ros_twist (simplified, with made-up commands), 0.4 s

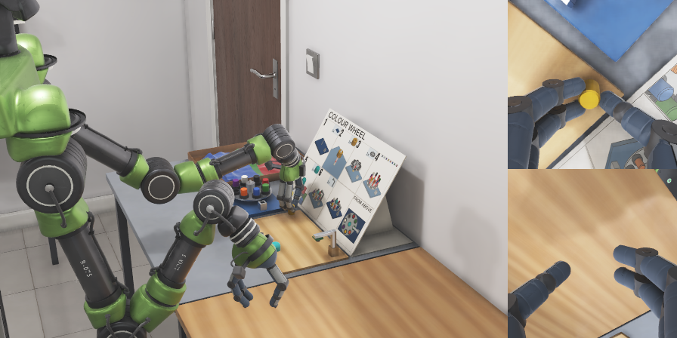R 446 -324 142, 9 1 -100, -77 64 -7, 40, tips 0 -29 145, 12 27 146, -12 28 147. L 764 233 38, 0 0 -100, 81 58 0, 11, tips 0 14 145, 12 -15 146, -12 -13 146. Base. Camera 15 -1468 972, 32 86 -40, 93 -36 -2

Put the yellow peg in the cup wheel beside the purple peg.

right_twist: {linear: {x: 0.000, y: 0.000, z: 0.000}, angular: {x: 0.00, y: 0.00, z: 0.00}}
right_gripper: {position: 0.039}
right_thumb: {thumb_x: 0.000, thumb_y: 0.000, thumb_z: 0.000}
right_index: {index_x: 0.000, index_y: 0.000, index_z: 0.000}
right_middle: {middle_x: 0.000, middle_y: 0.000, middle_z: 0.000}
left_twist: {linear: {x: -0.003, y: 0.006, z: 0.086}, angular: {x: 0.00, y: 0.00, z: 0.00}}
left_gripper: {position: 0.000}
left_thumb: {thumb_x: 0.000, thumb_y: 0.000, thumb_z: 0.000}
left_index: {index_x: 0.000, index_y: 0.000, index_z: 0.000}
left_middle: {middle_x: 0.000, middle_y: 0.000, middle_z: 0.000}
cmd_vel: {linear: {x: 0.000, y: 0.000}, angular: {z: 0.000}}
